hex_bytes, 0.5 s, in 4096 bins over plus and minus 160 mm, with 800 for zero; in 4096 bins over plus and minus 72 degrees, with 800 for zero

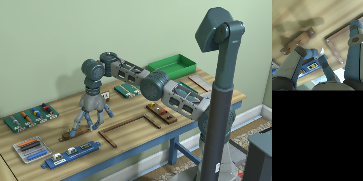R -156 1026 1392, -3 100 -3, 72 0 -69, 5, tips 0 -11 158, 108 0 151, 0 13 157, -107 0 151. Base. Camera 1091, 1 52 85, 100 -3 0

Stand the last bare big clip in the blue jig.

4AC9C38598068008EBFFF800800800800800800800800800800800800800800800
